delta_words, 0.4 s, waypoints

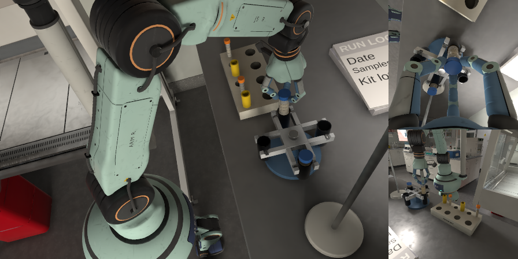R 104 671 533, 0 100 0, 99 0 12, 29, tips 0 -23 146, 19 11 146, -20 11 146. Base. Camera 874, -18 82 55, 98 22 0

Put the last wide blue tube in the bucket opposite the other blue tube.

R down 41 ccw 1 close 14t500508496i490494496m509495496 B500500500
